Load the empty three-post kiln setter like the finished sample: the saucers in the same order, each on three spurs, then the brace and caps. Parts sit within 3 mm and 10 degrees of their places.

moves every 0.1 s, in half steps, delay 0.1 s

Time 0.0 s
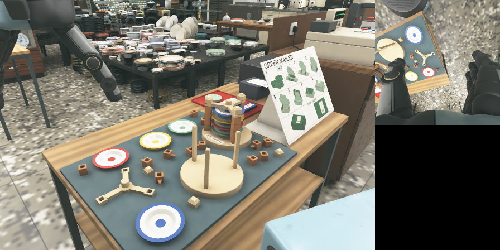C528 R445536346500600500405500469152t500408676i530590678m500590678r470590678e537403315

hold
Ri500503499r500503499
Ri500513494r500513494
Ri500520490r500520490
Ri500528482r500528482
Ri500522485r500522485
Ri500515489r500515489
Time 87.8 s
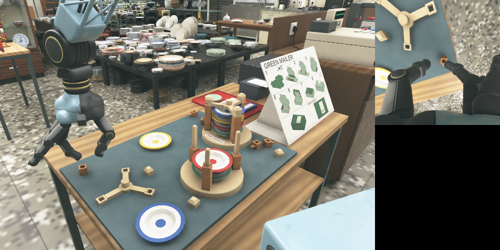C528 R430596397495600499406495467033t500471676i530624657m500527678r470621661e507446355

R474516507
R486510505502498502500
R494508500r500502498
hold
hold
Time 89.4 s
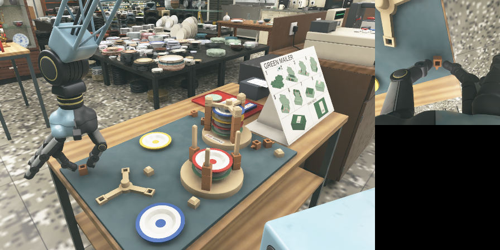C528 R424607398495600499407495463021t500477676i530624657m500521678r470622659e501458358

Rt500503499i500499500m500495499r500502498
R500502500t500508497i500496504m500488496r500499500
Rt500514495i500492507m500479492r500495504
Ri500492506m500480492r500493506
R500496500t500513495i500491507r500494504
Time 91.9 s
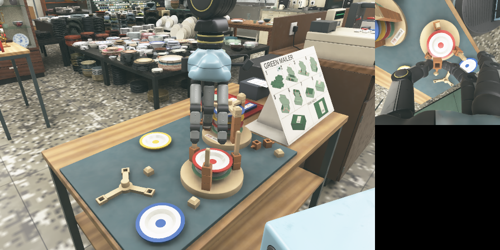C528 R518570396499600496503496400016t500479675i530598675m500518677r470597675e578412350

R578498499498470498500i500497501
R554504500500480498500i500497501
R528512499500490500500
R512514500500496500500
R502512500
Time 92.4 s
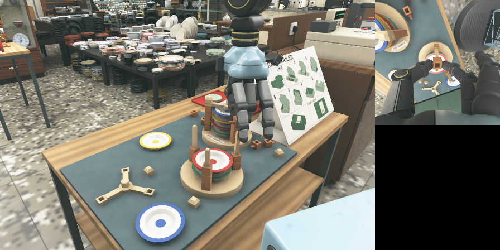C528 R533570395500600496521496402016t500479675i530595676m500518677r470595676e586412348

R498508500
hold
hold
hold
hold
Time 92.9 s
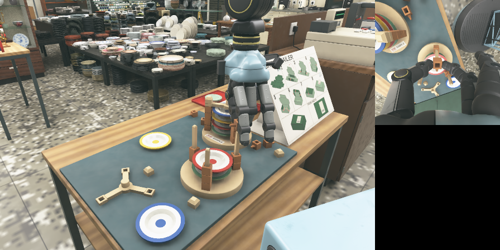C528 R533572395500600495522495403016t500479675i530595676m500518677r470595676e586412349

R500510500
R500522500
R500538500
R500550500t500510497i500499500m500485495
R500566500t500503499i500499500m500495498
R500578500500500498500t500499500i500501500m500501500
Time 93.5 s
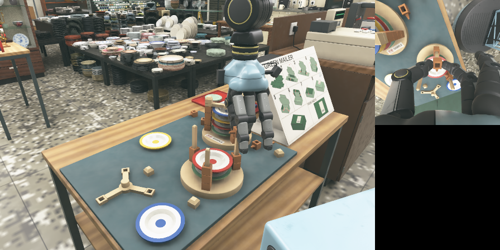C528 R533580395500600495522495403017t500479675i530595676m500519677r470595676e583418357

R500566500i500501500
R500542500t500499500
Rt500499500m500500499
R500504498t500497500m500502500
Rt500495500m500504500
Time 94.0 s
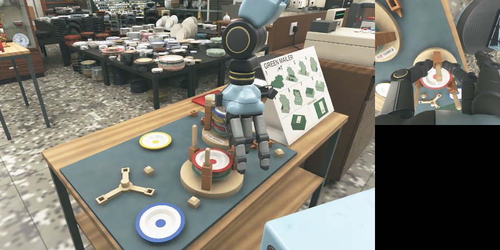C528 R533592395501600495522495403020t500477675i530596676m500521677r470595676e580423363

hold
Ri500512494m500503500r500512494
R502490500i500517491m500502500r500517491
R500472500i500523486r500517490
R504442504i500517487m500502501r500516489
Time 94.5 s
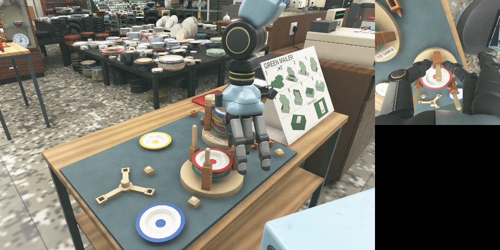C528 R533591395501600495522495403029t500472675i530608670m500525677r470607670e580422362

R508408510t500499501i500512490r500514489
R523398523500502498500i500507494r500511491
R540416541500502496500i500505496
R556464562500502494500t500499500r500503497
R573518579500500492500r500502499
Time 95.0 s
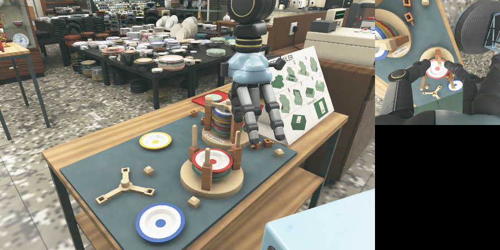C528 R538572399503600496521496402032t500471676i530624658m500527678r470623658e587413351

R581562587502500492500
R581584587504500492500
R575590581504502490500
R571588573504502490500
R558578562
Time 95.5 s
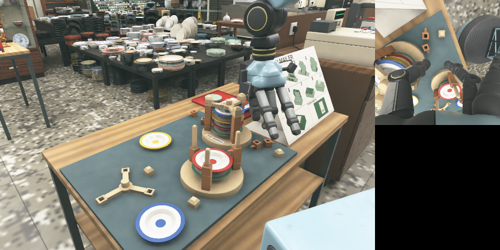C528 R558587421510599496520494402033t500471676i530625657m500527678r470625657e593429368

R544560546504500494500
R527540529
R515528517
R508518508
R504510504
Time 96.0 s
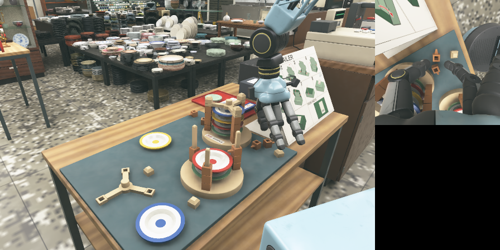C528 R567598430513599497520495402033t500471676i530625657m500527678r470625657e594437374

R500504502
R500502500
hold
hold
hold
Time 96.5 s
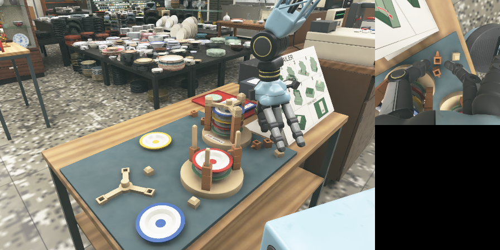C528 R567600430513599498520495402033t500471676i530625657m500527678r470625657e594438375

R500510500500498500500
R500520498500496500500t500502500m500498500
R500530498500496500500t500505500m500494500
R500534498t500509500
R500532500500498500500t500505500m500494500
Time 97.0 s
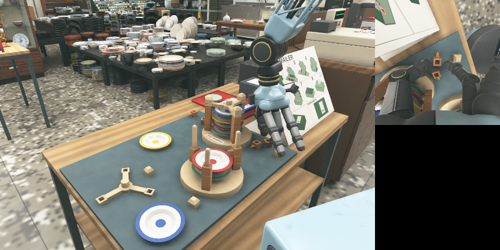C528 R567604430513599498522495403027t500473676i530625657m500524678r470625657e594440377

R500524500t500505500m500494500
R500514500t500501499m500497499
Rt500506498i500498502m500490496r500498502
Rt500512496i500494505m500483493r500494505
R500496500t500514495i500492506m500479491r500490508
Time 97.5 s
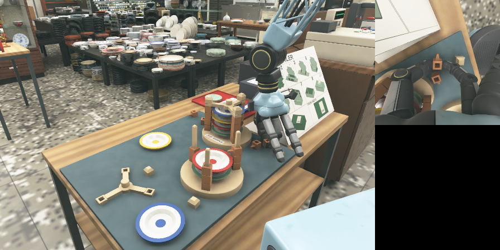C528 R567609430513599498522495403017t500478676i530623659m500519678r470623659e593443380

R500484500i500492506
R500466500t500514495i500492506r500492506
R496434498500502500500i500492505m500479492r500492505
R490406496500506500500i500492505r500492505
R476386491500512500500i500492505r500492505
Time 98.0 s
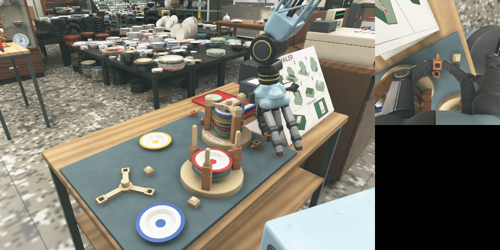C528 R567597430513599498521495402016t500479675i530610668m500519678r470609669e594435373

R461382483500518502500i500492505m500479491r500492505
R439392474500530502500i500492505r500492505
R419408465500540502500i500492504r500492504
R398436458498548502500i500492504
R386458454498554502500
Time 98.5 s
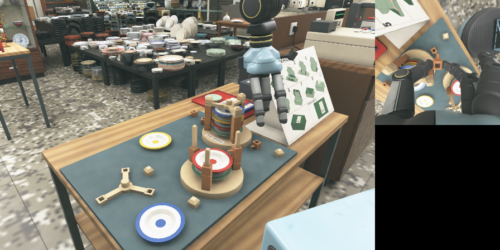C528 R550572423511599496494497400016t500479675i530599674m500519678r470598675e587420359

R382480450498558502500i500496502r500496501
R378490448498558502500
R376498449498558500500
R380498452498558500500
R396500456498550500500
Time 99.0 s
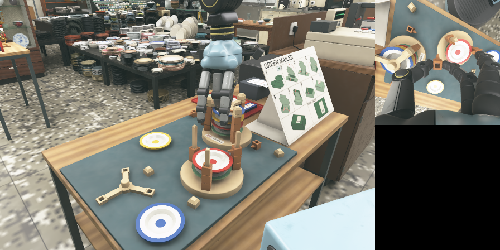C528 R523569412507599491450496413016t500479675i530595676m500519678r470594676e573418357

R415502463498542500500
R441504474498530500500
R459504483498520500500
R480506491498510500500
R492510496
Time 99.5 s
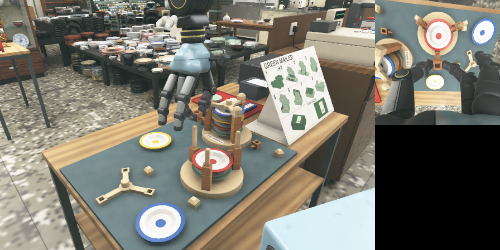C528 R505570404505599488427495432016t500479675i530595676m500519678r470594676e560419357

R500510500
R502506500500500502500
hold
R500500500
hold
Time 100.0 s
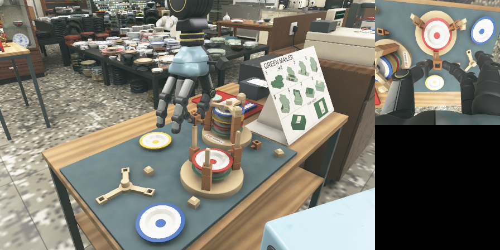C528 R505572404504599488427494432016t500479675i530595676m500519678r470594676e560420357

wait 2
R500510500
R500522500
R500536500
R500548500t500510496m500484494
R500568498t500503499m500494498
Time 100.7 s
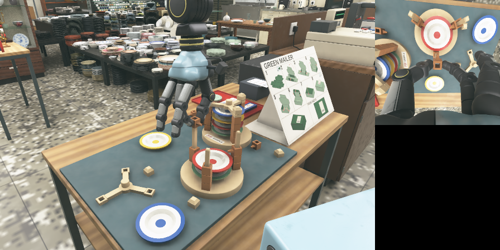C528 R505577404504599487427494432016t500479675i530595676m500519678r470594676e558423361

R500580500t500499500m500501500
R500568498
R502542500t500499500
R500516498t500499500m500500499
R500504500t500497500i500504498m500503500r500504498
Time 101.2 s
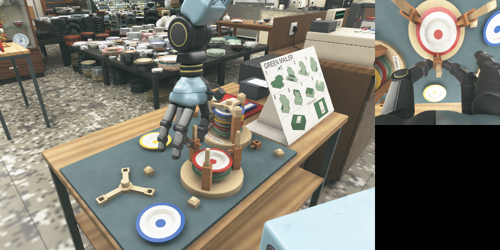C528 R505592404504599487427494432020t500477676i530595676m500521678r470594676e554431368

Rt500493500i500512494m500507500r500512494
Ri500519489r500516491
Rt500496500i500519488m500504500r500521488
Ri500516489m500501500
R500492500i500512491r500511492
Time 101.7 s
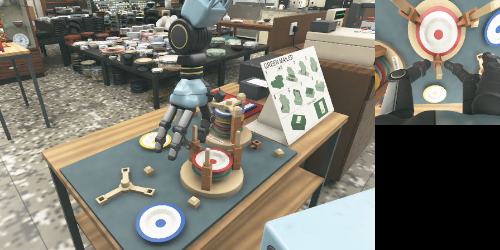C528 R505592404504599488427494432033t500471676i530614666m500527678r470613666e554431368

R500478500i500508494r500508494
R490470510i500505496
R471470529502502500500r500505496
R448488554502504498500t500496500m500504500
R427508577504506498500t500493500m500507500
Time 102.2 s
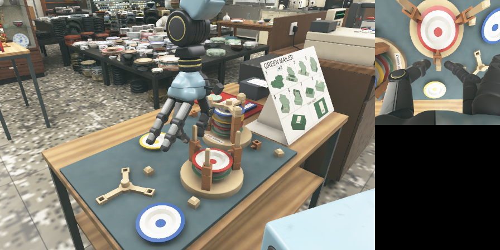C528 R501586408504599488426495433033t500471676i530625657m500527678r470624657e553431367

R415528589506506498500t500501500m500499500
R409536593506506500500
R415540587506504500500t500497500m500502500
R423540581506504500500t500492500m500508500
R438536564506504500500t500488500m500512500
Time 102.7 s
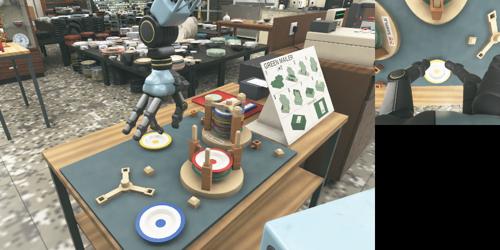C528 R481593430505599491423498436038t500469676i530625657m500529678r470625657e539450378

R456528546t500487500m500512500
R473522527t500487500m500512500
R487516517504500500500t500487500m500512500
R492510508t500487500m500512500
R496508504t500487500m500512500
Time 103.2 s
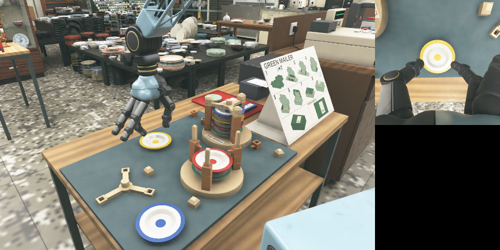C528 R472599439505600493422500438069t500453676i530625657m500545678r470625657e534458381

Rt500487500m500512500
Rt500487500m500512500
Rt500487500m500512500
Rt500487500m500512500
R500500500m500509500
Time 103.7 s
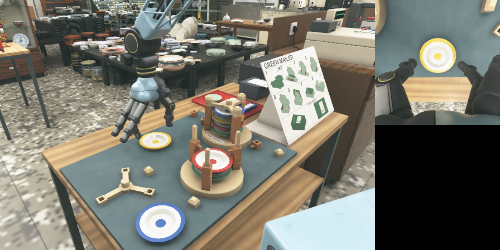C528 R472600439505600494422500437108t500433676i530625657m500565678r470625657e533459381

hold
hold
hold
R500508500
R500518500
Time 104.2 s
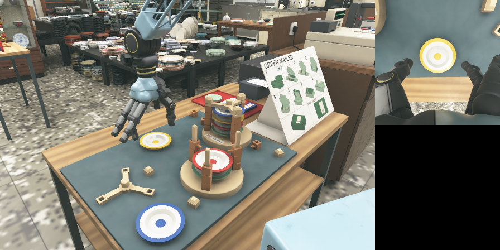C528 R472600439505600494422500437122t500427676i530625657m500571679r470625657e533459381

R500524500
R500526500
R500526498
R500528498t500503500m500500499
R500524500t500507500m500496500
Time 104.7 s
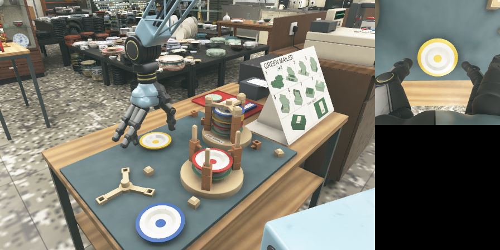C528 R472606439506600494422500437122t500426676i530625657m500572679r470625657e532463382

R500520500t500510500m500493500
R500512500t500510500m500490500
Rt500508500m500489500
R502504500m500488500
Rt500506500m500489501
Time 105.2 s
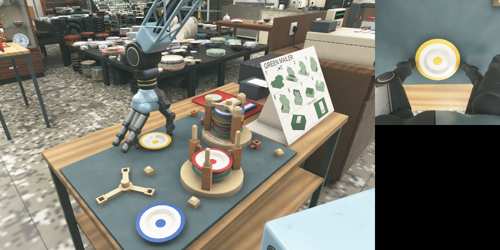C528 R472610439505600494422500437106t500436676i530625657m500565678r470625657e531465383

Rt500497500m500495501
Rt500501501i500497503m500488501r500497503
Rt500506501i500493506m500481500r500493506
Rt500509501i500491508m500480500r500492507
Rt500513500i500492507m500479499r500492506
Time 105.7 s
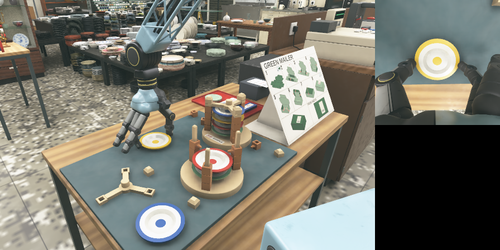C528 R471610439505600494422500437102t500435677i530621661m500560678r470621660e531465383

R504502500i500492506r500492506
R504488500i500492506m500479499r500492506
R504468500i500494504r500492505
R504428496t500513500i500495504r500492505
R508396492500502500500
